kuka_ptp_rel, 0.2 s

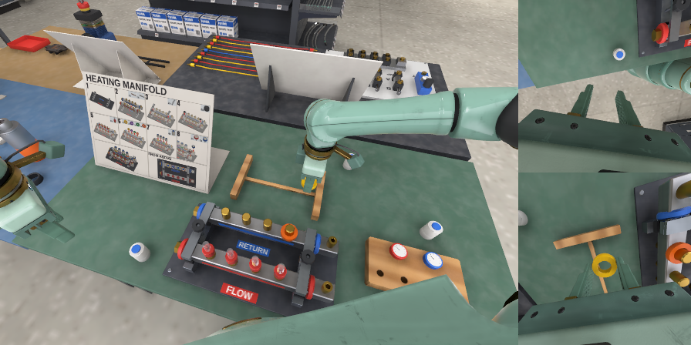R joints 80 46 -102 103 100 -85 25, 431 -231 119, 1 -1 -100, -86 50 -1, 41. L joints 88 68 -95 122 114 -100 -149, 372 304 221, 0 0 -100, -82 -58 0, 41. Torso joints 451. Base. Camera 106 -17 631, 59 -14 -79, -23 -97 0

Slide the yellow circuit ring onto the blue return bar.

R: PTP_REL {A1 1.38, A2 -5.70, A3 -0.31, A4 1.12, A5 1.16, A6 -2.13, A7 7.38}
R: GRIP(31.0)
